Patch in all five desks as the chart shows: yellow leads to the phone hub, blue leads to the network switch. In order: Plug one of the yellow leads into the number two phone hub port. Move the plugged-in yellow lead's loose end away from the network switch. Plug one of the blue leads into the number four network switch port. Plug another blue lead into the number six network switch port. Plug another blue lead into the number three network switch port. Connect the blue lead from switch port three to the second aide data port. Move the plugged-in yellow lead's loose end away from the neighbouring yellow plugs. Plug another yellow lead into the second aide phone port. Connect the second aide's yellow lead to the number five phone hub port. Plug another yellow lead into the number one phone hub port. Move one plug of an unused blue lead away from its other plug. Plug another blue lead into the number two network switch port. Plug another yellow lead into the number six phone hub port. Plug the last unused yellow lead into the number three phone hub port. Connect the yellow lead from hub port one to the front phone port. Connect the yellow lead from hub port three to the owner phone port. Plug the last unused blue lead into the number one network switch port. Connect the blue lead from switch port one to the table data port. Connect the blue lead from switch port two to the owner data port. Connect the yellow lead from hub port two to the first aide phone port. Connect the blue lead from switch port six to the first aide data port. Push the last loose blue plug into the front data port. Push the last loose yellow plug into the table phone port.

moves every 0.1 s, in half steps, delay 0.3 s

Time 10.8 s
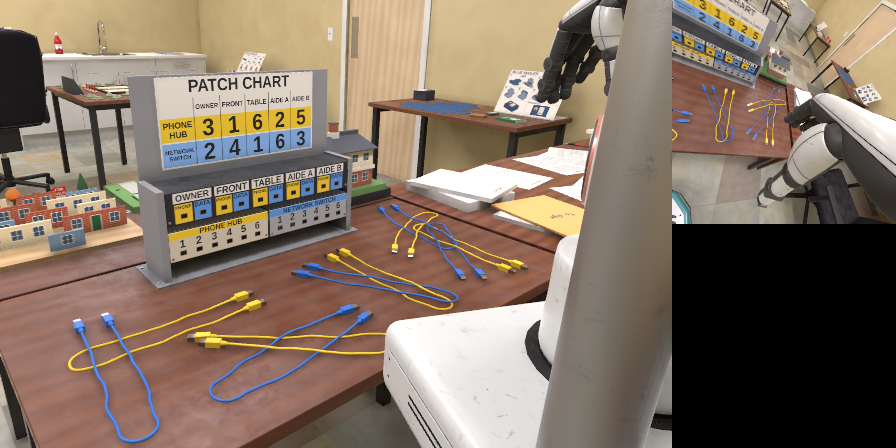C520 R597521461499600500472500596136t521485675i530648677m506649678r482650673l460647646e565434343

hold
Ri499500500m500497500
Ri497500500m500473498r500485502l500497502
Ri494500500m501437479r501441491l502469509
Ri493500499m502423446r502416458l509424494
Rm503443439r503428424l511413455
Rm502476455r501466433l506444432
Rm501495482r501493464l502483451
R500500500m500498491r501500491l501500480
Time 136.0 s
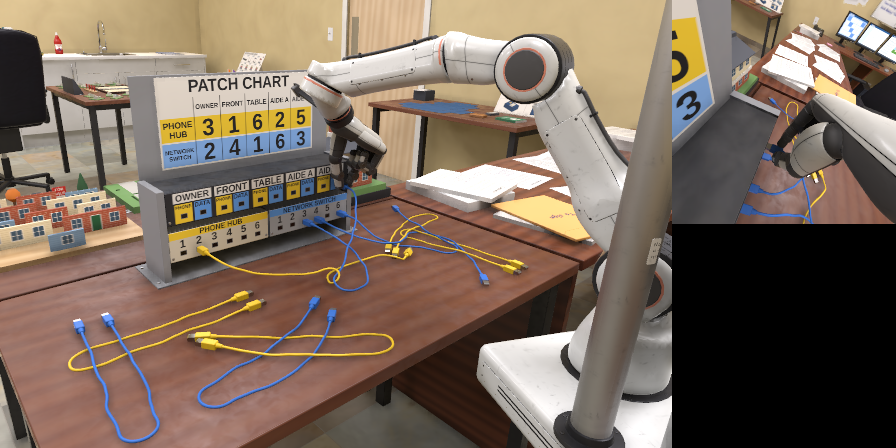C520 R509585558484597519579501561002t522549677i523579678m509564589r485562579l468559572e579511462

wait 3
R500496502500502500500t502513497i502487496l501500501
R497498503500506500500t502514496
R497498505500508500500t502517495i503483494
R497498505501506502500t503519494i503480492
R500498502507504506500t504522493i504477491
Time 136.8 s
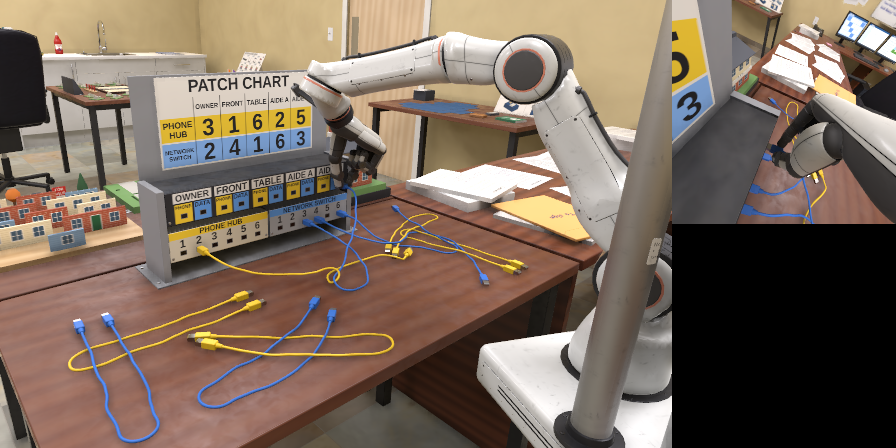C520 R509585558485597519580501560002t521549677i523579678m509564589r485562579l469559572e578512463

R503500497512502509500t506525491i505474489
R501500496510500509500t507528490i505472488
Rt507529490i505471487
Rt506528490i503470486
R498496500
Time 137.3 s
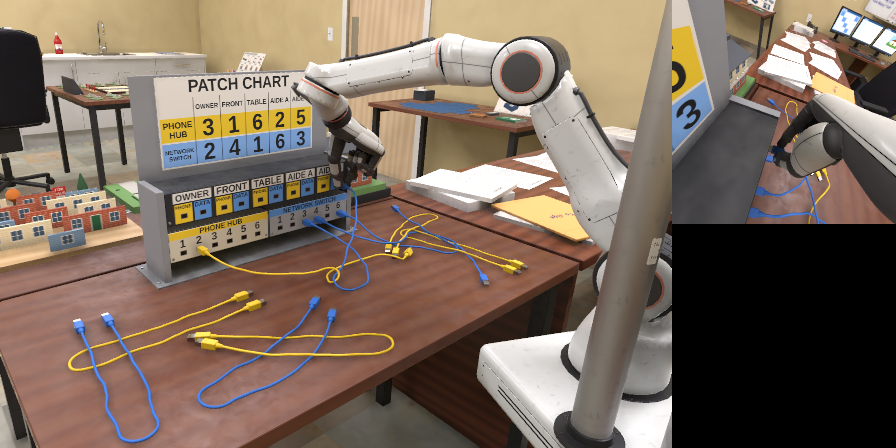C520 R508585559481595525583501556000t520550676i524579678m509564589r485562579l469559572e579511461

hold
Rt507526491i505474489
Rt507527490i505473488
Rt504518494i503482493
Rt500503499i498496498l500500501
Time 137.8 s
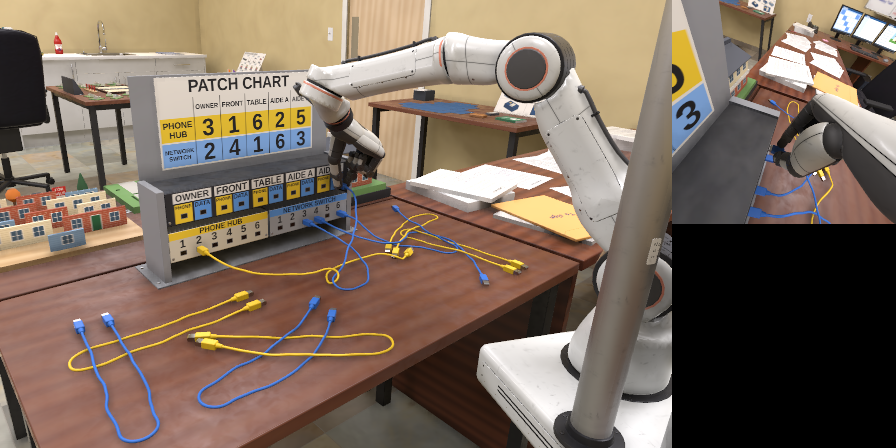C520 R508585559481595526582502557000t520550676i523579678m509564589r485562579l469559572e579511461

Rt498499500i497500500l500500501
Rt500498500i499501500l501500500
Rt500498500i499502500l501500500
Rt501498500i499502499
Rt501495500i498507499m500498504r500498503l501498503
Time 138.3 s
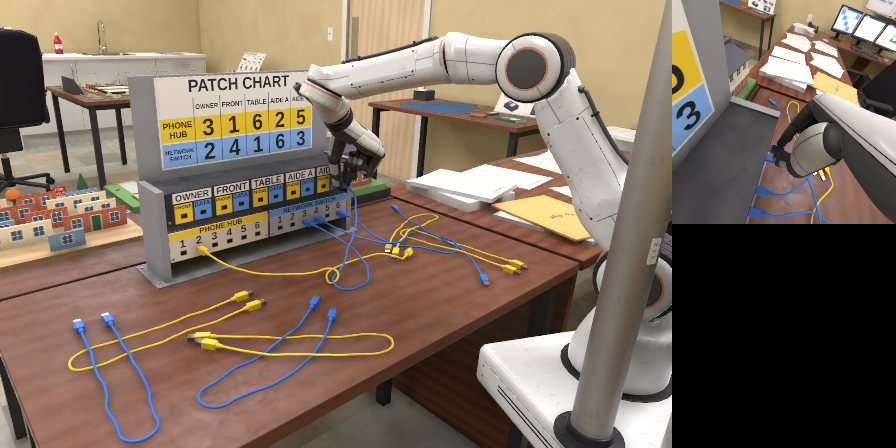C520 R508585559481595526582502557003t520548677i524581679m509564589r485562579l468559573e579511461

Rt501496500m500499506r500498504l501498504
Rt501498500i499505500m500498511r501497509l501497508
Rt501501500r500499505l501499505
Rm499500506
Rm499501505r500500503l501500502
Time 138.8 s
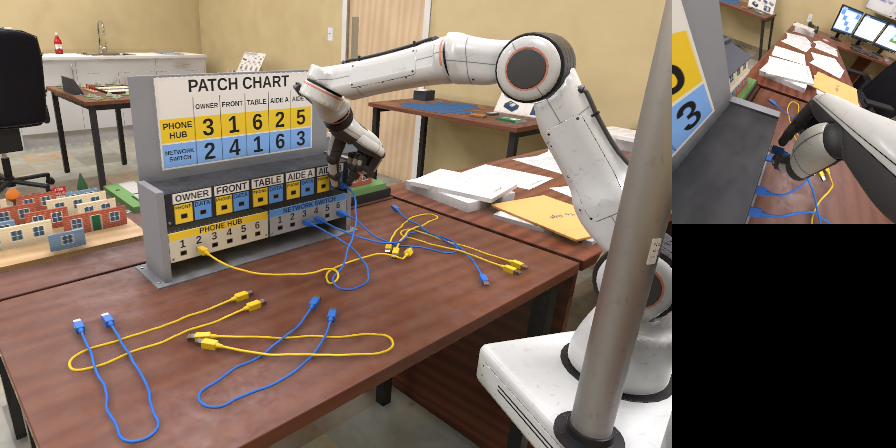C520 R508585559480595526582502557011t521543677i522588678m509562595r485559584l469557577e579511461

R505500497500498500500m499500503l501500502
R508502494500496500500m500500503l500500502
R511502490500494500500m500500503r500500503l500500502
R511502490500492498500l501500502
R511502490500492498500m499500502l501500502
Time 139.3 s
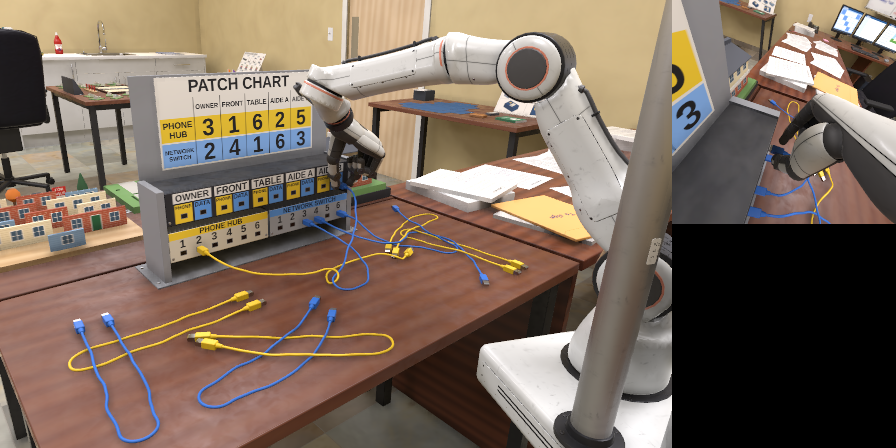C520 R508586559480595525582502558009t521545677i522589678m509562603r486559590l469556581e580510460

R511502488500494500500i501500500r500499502l501499502
R511502490502494500500
hold
hold
hold
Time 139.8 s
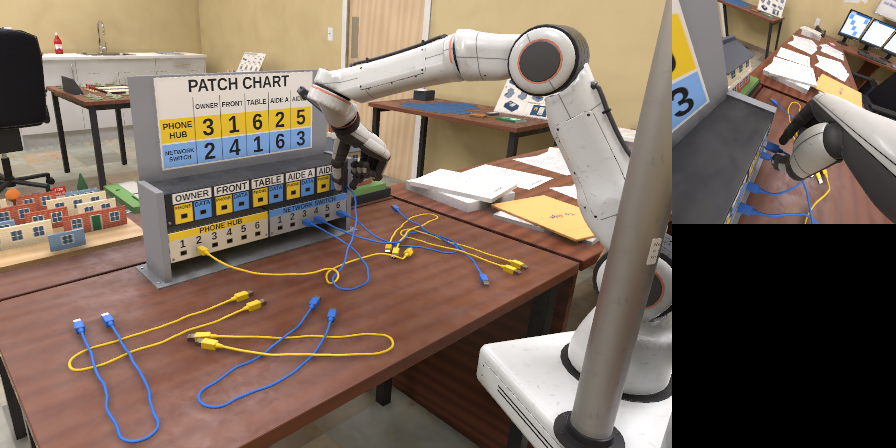C520 R511587556479595524578501563009t521545677i523588678m508562606r486558593l470556584e584507458

hold
R502498499t500504500i500497500
Rt500505500m499500500
Rt500505500i500496500
Rt500505500i501496500
Rt500504500
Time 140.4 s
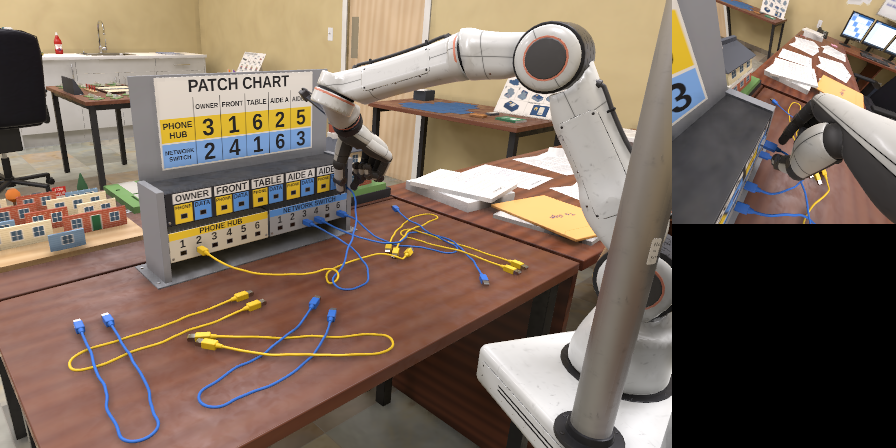C520 R511587556479595525577500564005t521547677i523586678m508562606r486558594l470555585e584507457

Rt500504500i501496500
Rt500499500i500496500
hold
Ri500496500
Ri500496500m501500500
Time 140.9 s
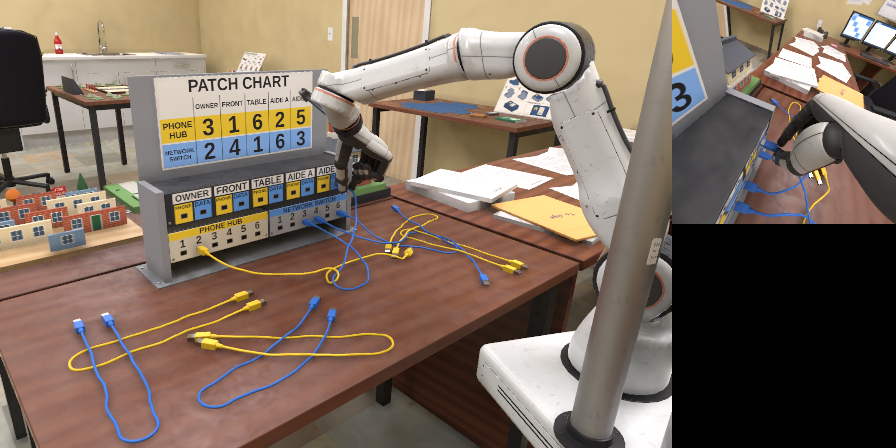C520 R511587556479595525577500564000t521552677i524581678m507562606r486558594l470555585e584507457

Ri500496500
Rt501511497i501492497m501500498r500500499l500501499
Rt502520494i502484493m501499495r500500496l501500496
Rt502522493i502482492l501501496
Ri502482493m501500495r500500496l501501496
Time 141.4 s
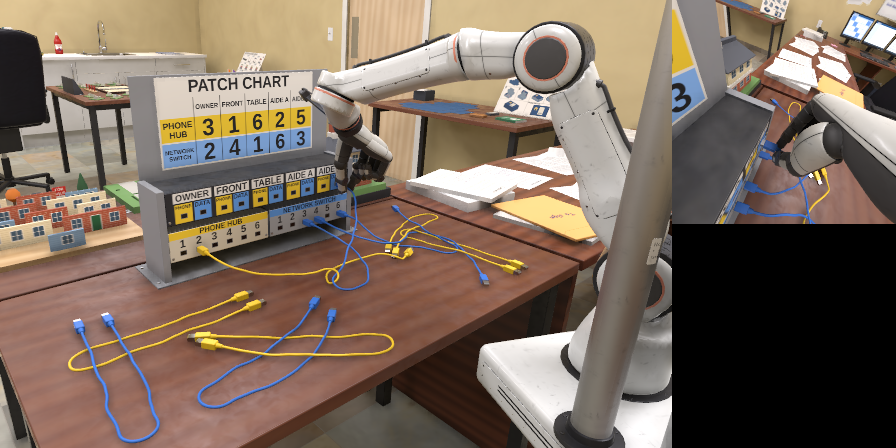C520 R511587556479595525577500564000t521550677i524577678m508562605r486558594l470555585e584507457

R502498500m500500495r500500496l501501496
R502496500r500500496
R500496502m500500496r500501496l500501497
R495496503m500500496r500501496l500501497
R492496506t503522492i504479491m500500496r500501496l500501497
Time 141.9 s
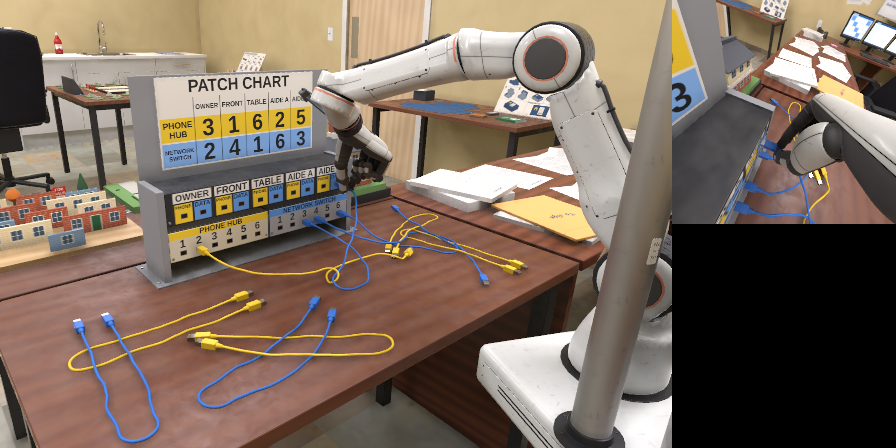C520 R511587556479595525577500564000t521554676i523577678m509561598r486558588l470557579e584507458

R490496508t504526490i505474489m500500496r499501496l500501497
R489496510t505530488i506470486m500501496r499501497l500501497
R487494511t506534486i507466484r499501498l500501498
R483494512t507537484i508462481m500502498r500502498
R483496512t507538482i508460479m500501498l500501499
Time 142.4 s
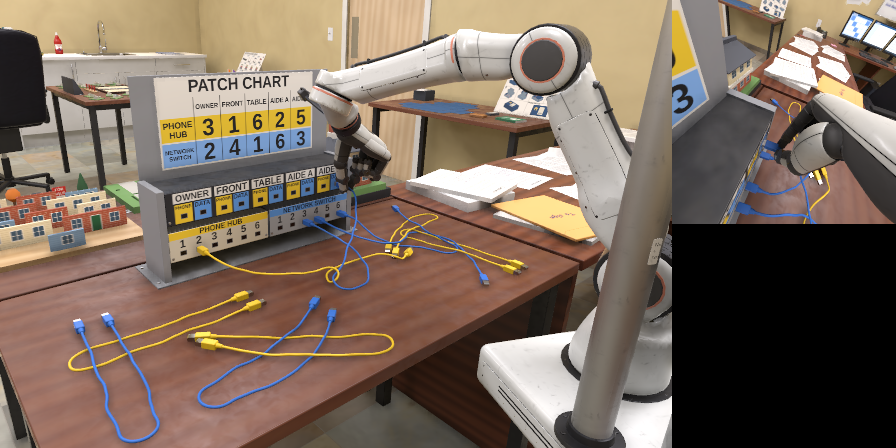C520 R510587556480595524578500563000t519555676i523577678m509562592r486559582l469558574e583508459

R487498509t507539482i508459479r500502499
hold
hold
hold
R497498503t507536484i508461481m500500501l501499501
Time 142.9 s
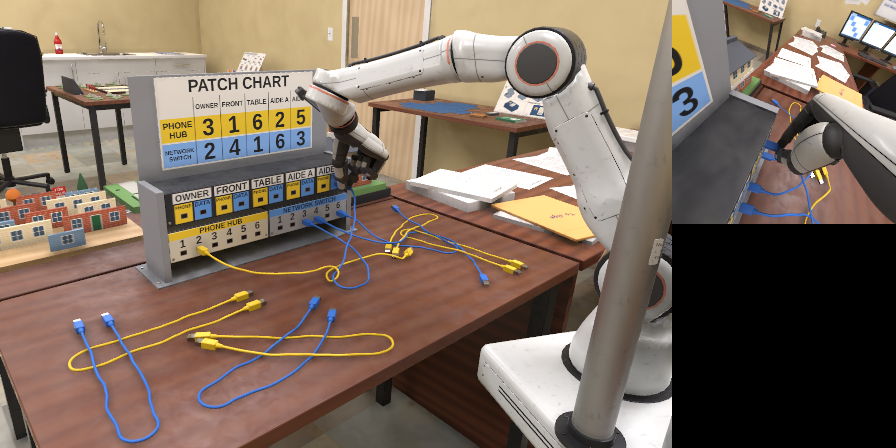C520 R509587557480595524578500562000t519557676i523578678m509564589r486561579l469560572e582509459

R504500499t505518492i504479490m500498504r500498503l502497503
R505500497t503492500i500505498m500498510r500499507l501497508
R502496499t502480501i499518500m500499509r500497512
R498480500t501479501i498521500m500500507r500498510l500499505
R499464496500502500500t500483501i498518501l500500502
R514456479498510500500t500495500i499505500m500500503r500500503l500500502
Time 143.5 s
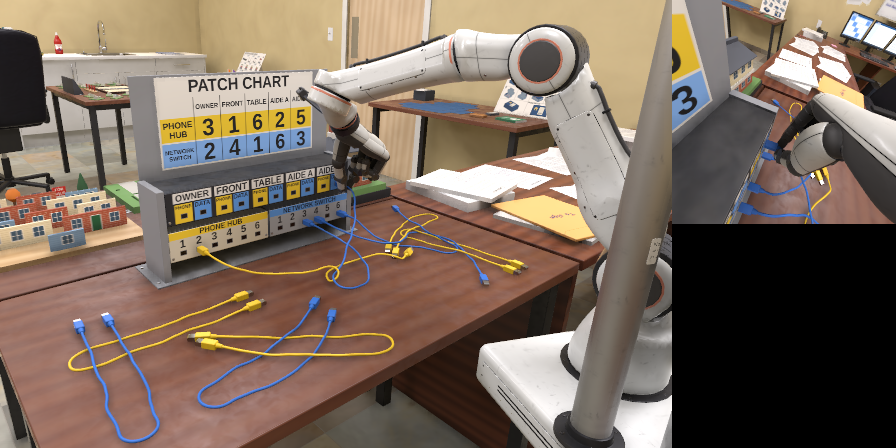C520 R509586557479595525577500563009t522545676i523588677m509562599r486558589l469556580e583508458

R530458462498522500500m499500503r500500502l501500502
R543476453497532497500t500502500m499500503l501500502
R551498451497540497500i500498500m500500503l501500502
R552520457495544497500m500500503
R549532467495544497500l500499502
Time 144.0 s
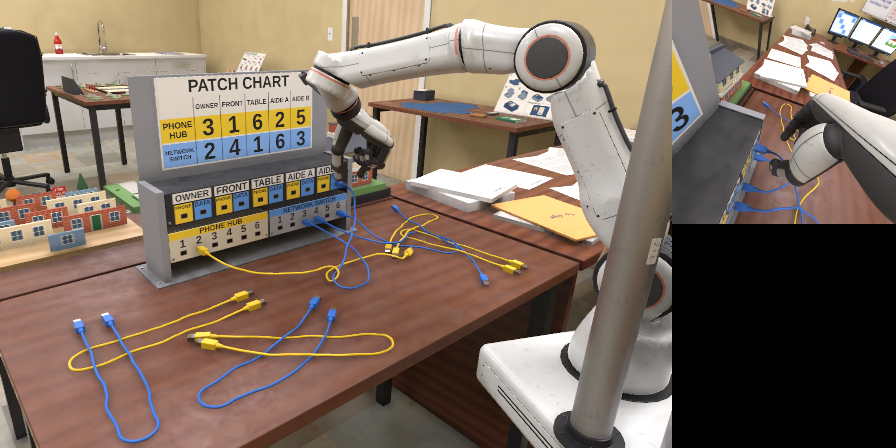C520 R515578550484595526586501551024t522535676i521598678m509562603r486557594l470556582e585506456

R546540472493546496500
R546538474493544496500
R543540476495544497500
R545540476494546499500
R547542475494546499500
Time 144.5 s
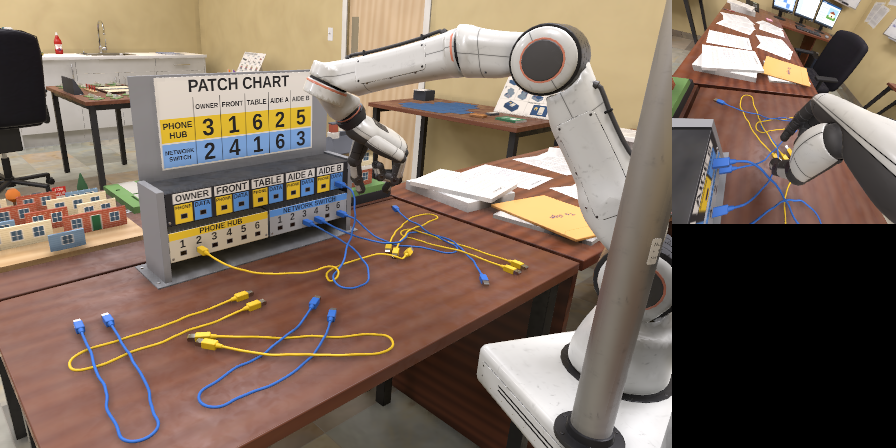C520 R528585541496596527599501513022t522536676i522597678m509561605r486557594l469555585e582508458

R550542473494544500500
R550550471494544500500
R550556473494542500500
R538560481494532500500
R524558487496522501500
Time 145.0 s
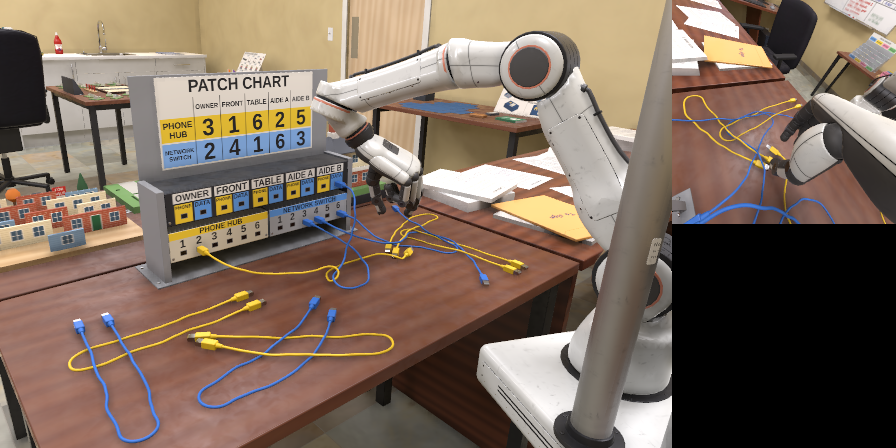C520 R541599533507597521594501467022t522536676i522597678m509561605r486557594l469555585e581510463

R510546492
R505530497
R502512499
R502502499
hold
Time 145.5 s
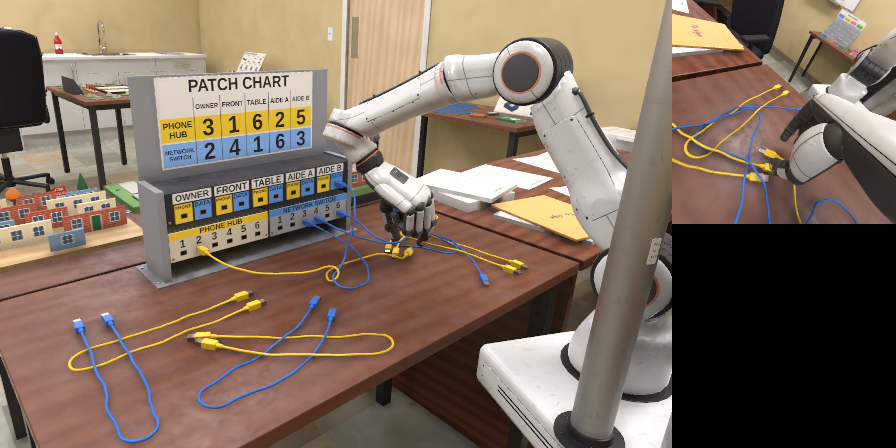C520 R546612531510598518589500455022t522536676i522597678m509561605r486557594l469555585e580513467

hold
R513500514500496500500t500504500i500495500
R522502526500492500500i500491500
R523504531500490500500t500504500i500496500
R521506524500492500500t500504500i500495500
R515508514500494500500i500497500
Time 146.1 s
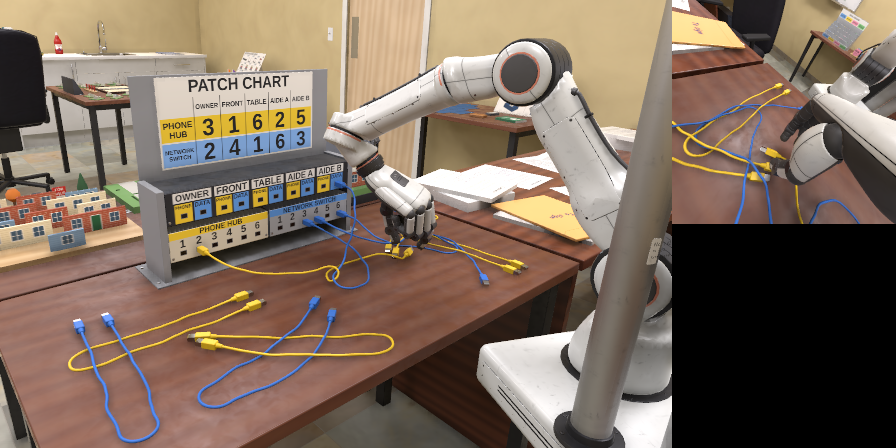C520 R547612533509598518590500457019t522538676i522595678m509561605r486557594l469555585e581513468

R507508506t500503500
R502504500t499500500r500500499
Rt500501500m500500499r500500498l501501499
Rt499500500m500501500r500500499l501500500
Rt500501500i500499500m500500499r500500499l501500499
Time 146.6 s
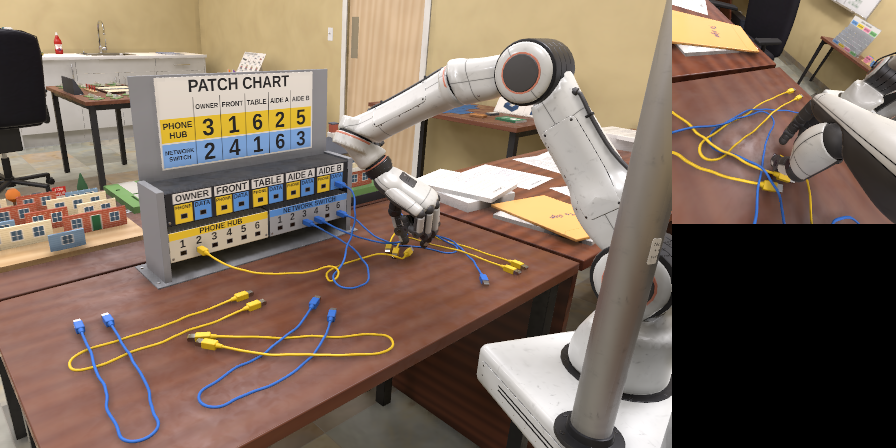C520 R551615537508598518592499462011t522543676i522589678m509561605r486557594l469555585e582513469

R502500499t500502500m500500501r500500501l500500501
R502502499t500501500m500500499r499500500l500500499
R502506499t500501500m500500501r500500501l500500501
R502508499
R502508500t500501500i500501500
R502508500
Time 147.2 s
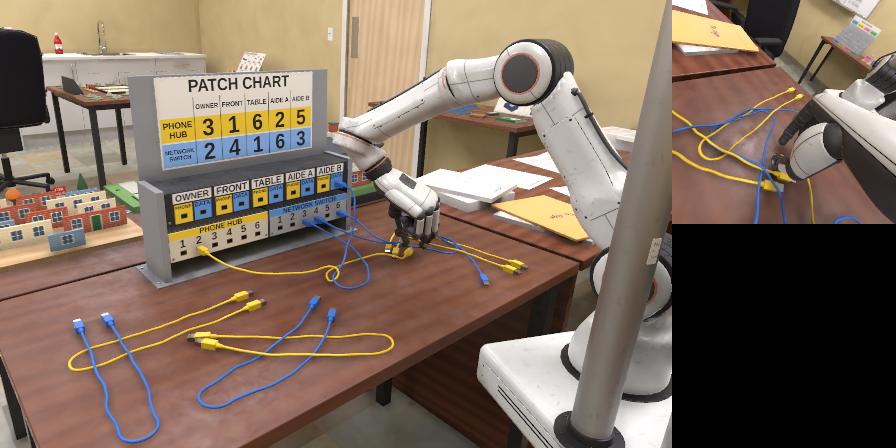C520 R551615537508598518592499461009t521544676i522588678m509562605r486557593l470555584e581513469

R502508499
R502508499
R502508499
R502508499
R502498499
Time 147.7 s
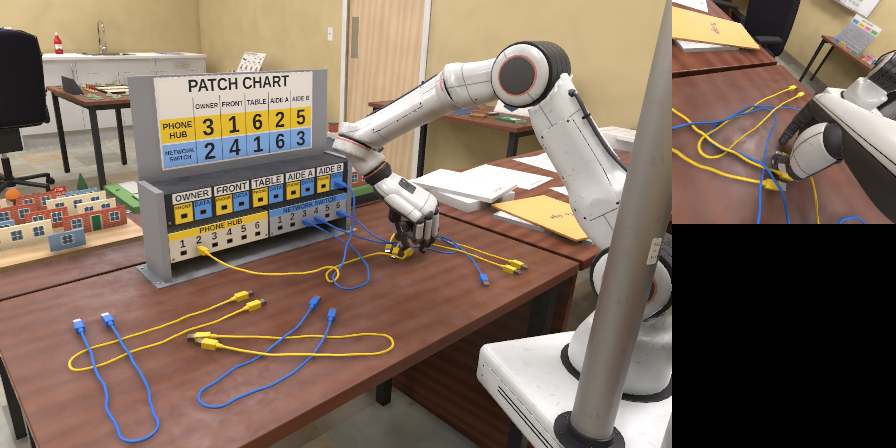C520 R551618537508598518592499461009t522545676i522588678m509562606r486557594l470555585e581514470

hold
Rt499499500
hold
hold
hold
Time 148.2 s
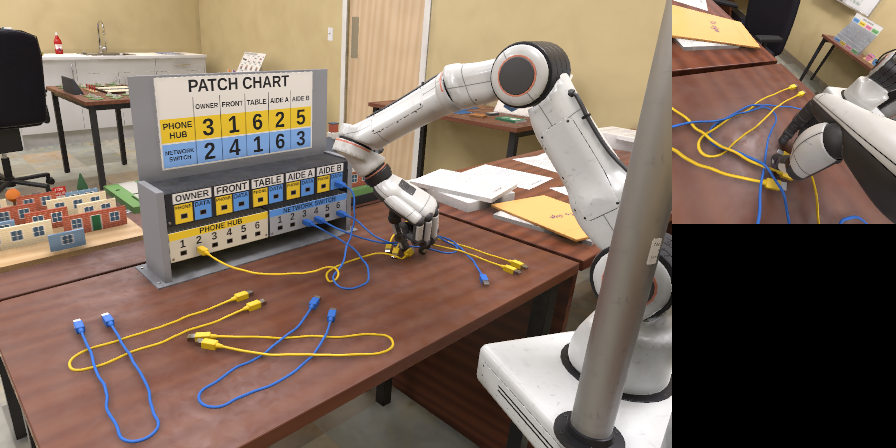C520 R551619537508598518592500461009t521545676i522588678m509562606r486557594l470555585e581514470

R500498494
R499498489
R497498487
R497498489t500500501
R497498489
R497498489
R498498491t499500500
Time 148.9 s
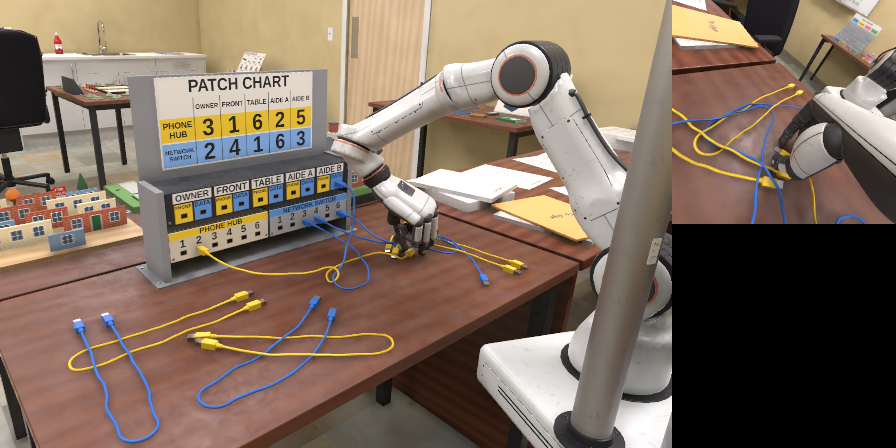C520 R549619535508598518592499462009t521545676i522588678m509562606r486557594l470555585e580514469

hold
hold
hold
R502502499t500506500i500495500
R502506499
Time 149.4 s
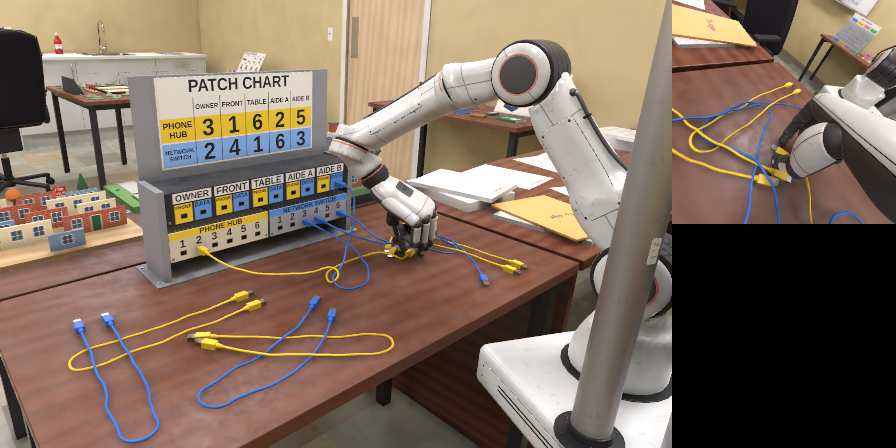C520 R549619534508598518592499462009t521545677i522588678m509562606r486557594l470555585e580513468

Rt500507499i500495500
Rt500508499i500495500
R504508499500504500500t500508499i501495500
R504508499500506500500t500502499i500499499
R504510499499504498500t501506498i501494498m500500499r500500499l500500499
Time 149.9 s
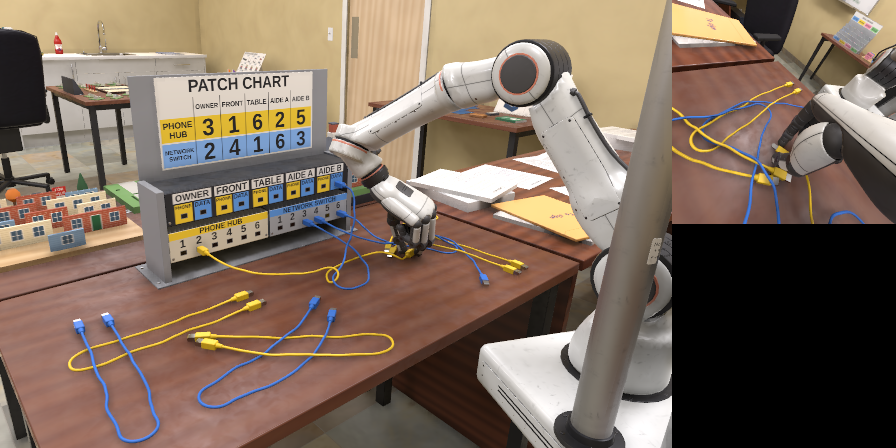C520 R548619534507598519592501461002t522549677i522583679m509562606r486557594l470555585e580513468

R504514499t501511496i501490496m500499495r500500496l501500496
Rt502515495i502486495
Rm500500495r500500496l501501496
Ri502488496m500500495r500500496l501501496
Rr500500496
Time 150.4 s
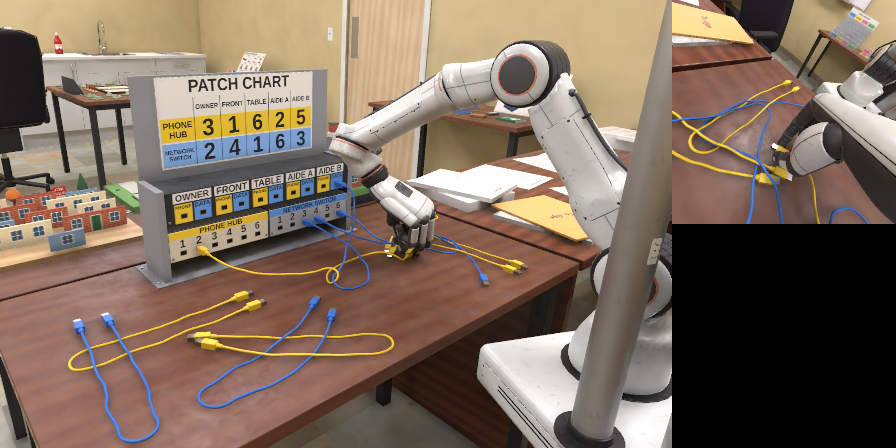C520 R548619534507598519591501459000t521550676i523580678m509561602r486557591l470555582e580514469

R509510496t502518495i502485495m500500496r500501496l501501497
R513498491t504530489i505474489m500500496r499501496l500501497
R517484480t505539484i507466484m500500496r499501496l500501497
R516468461500504498500t504534486i506467484m500500496r499501496l500501497
R515460440500512500500t504527490i503472488m500500496r500501497l500501497
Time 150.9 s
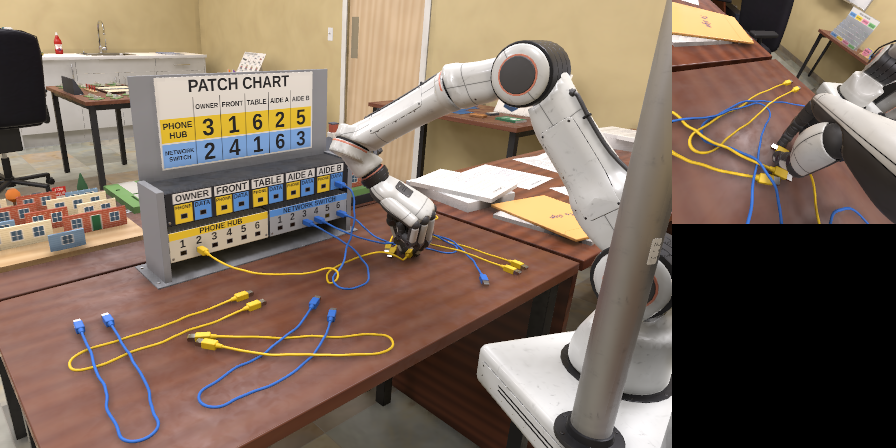C520 R549619533508598518591500459000t521553676i524581678m509562595r486558584l470557576e581513468

R516462418500520500500t505523492i504476490m500501496r500501497
R516470403499526498500t506527490i505472488r500502498l500501498
R516482393499526498500t506531488i506469486m500502498
R516496395498526500500t506535485i507465483r499502499
R514508411498520500500t506536484i507464482
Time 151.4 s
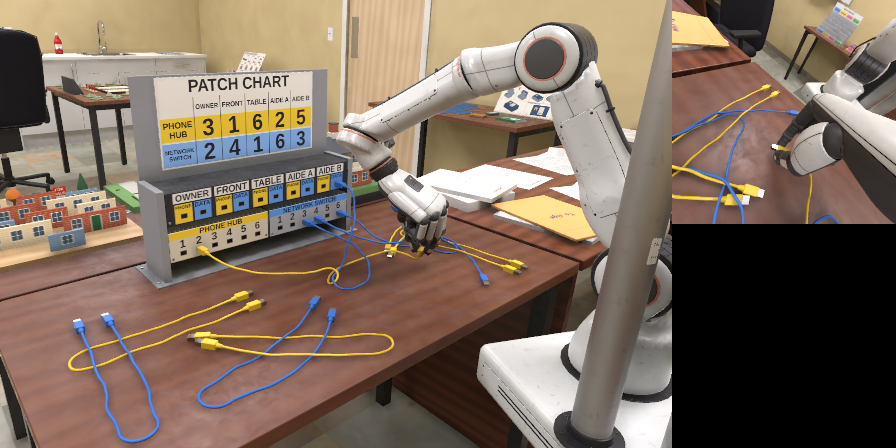C520 R553610515510598518585501447000t520553676i523580678m509563590r486559580l469559573e588505459

R512520435498512500500t507536484
R507526463
R503524486
R502514499
R502504500498502501500t506529488i505469486m500500499r500501499
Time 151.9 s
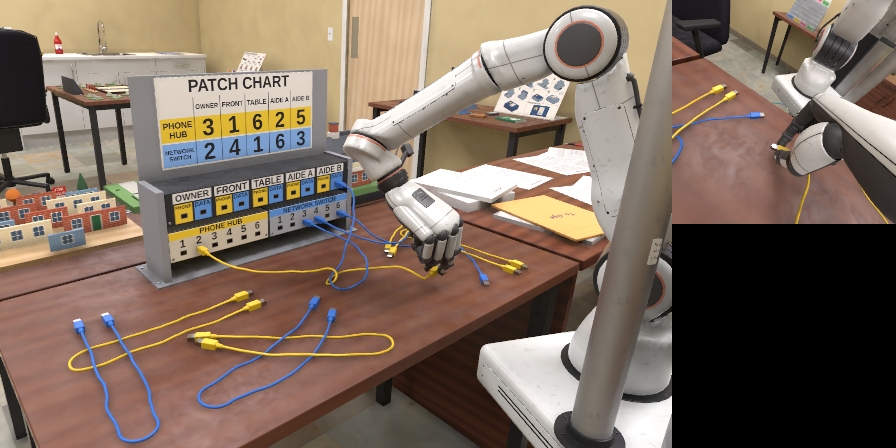C520 R556614494514598517576500436000t520554676i523581678m509564589r485560579l469559572e593502451

Rt506522492i504476490m500501498r500502498l500501499
Rt505515495i502483493
hold
Rm500499501r499500500
R502500500
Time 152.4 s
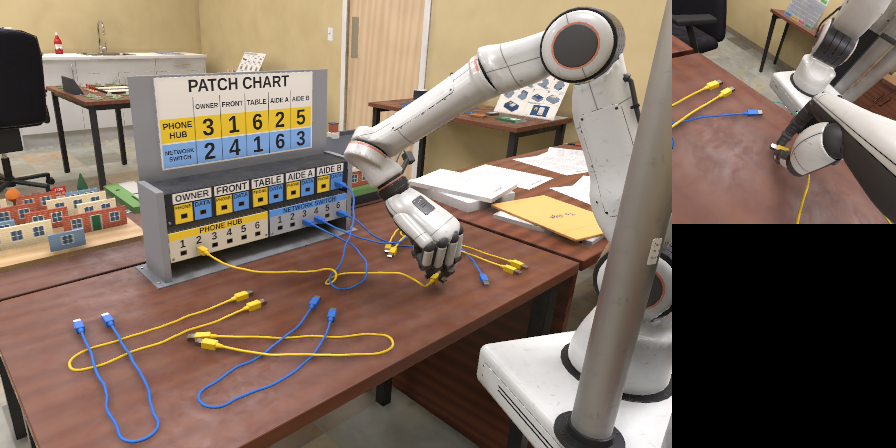C520 R556616494513598515576500435000t522553676i524581678m509565587r486562578l468560571e592502452

hold
hold
R502498500t503515495i503482494r500500501l501499501
hold
hold
R502502500
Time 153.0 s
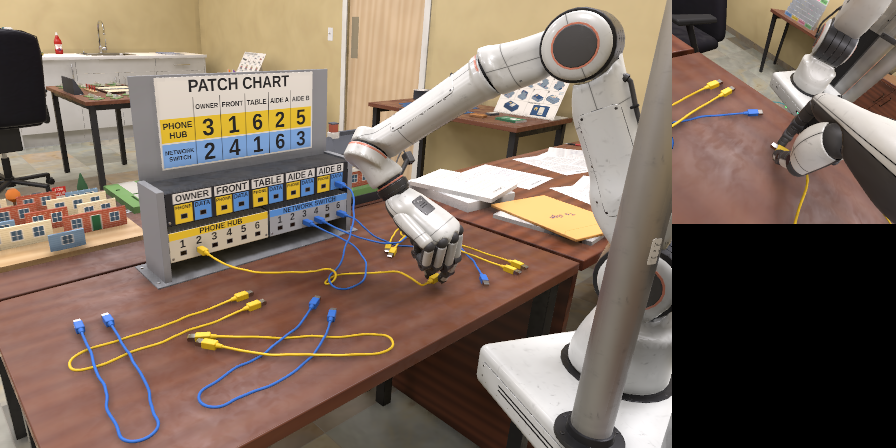C520 R556616494513598515576500435000t522553676i523581678m510564588r485562578l468560571e592502452

R502504500
R502506499
R502508499
R502508499
R500508500
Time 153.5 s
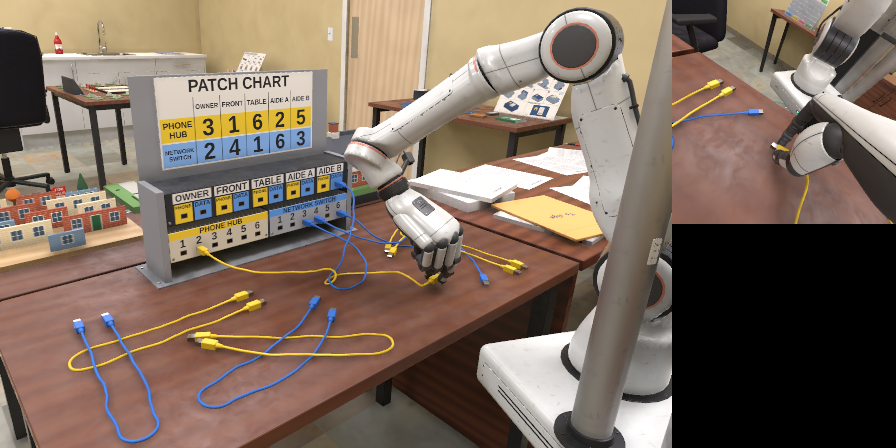C520 R556617495513598515576500435000t523553676i523581678m509564588r485561579l468559572e591502452

R500508500
R502508500
R502506499
R502498500t502518494i503480492m500500501
Rt502519494i503478492
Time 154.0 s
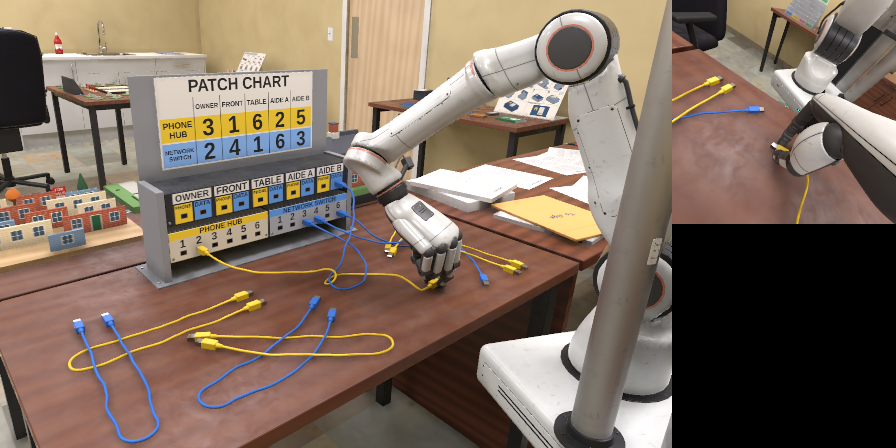C520 R556619495513598515576500435000t523552676i523581678m509564588r485561579l468559572e590503453

hold
R502500499t503519494
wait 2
Rt502513496i502486495
Rt500503499i500497499
Rt500499500i500501500
Rt500498500i500501500
Rt500498500i500502500
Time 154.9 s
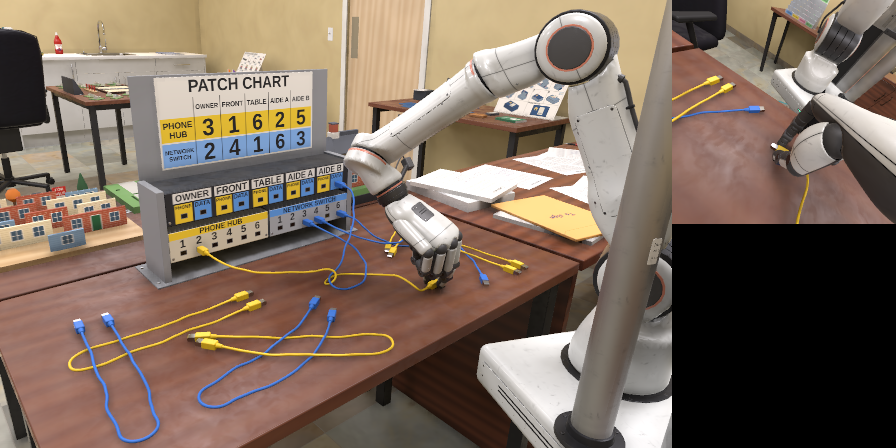C520 R556619495513598515576500435000t522552676i523581678m510564589r485561579l468559572e590503453

Rt500498500i499502500
Rt500493500i499508500m500500503r500499502l500499502
Rt500485500i499515499m499501506r500500505l502496504
Rt500482500i499518499m499499506r500498506l501499506
Rt499484500i499514499m499498510r500497510l502497506
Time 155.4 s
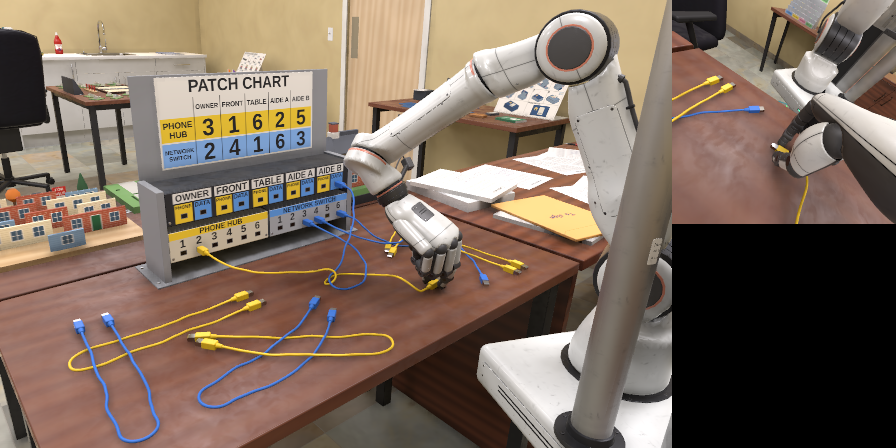C520 R556619495513598515576500435004t522549676i522584678m510564590r485561580l468559572e590503453

Rt499488500i499503500m500498508l501499508
Ri500497501m500501505r500500504
Rt499497501i500495501m500500503r500500503l501500503
Rt500496501i500500501m500500504r500499503l500500502
R502500500t500504501i500497500
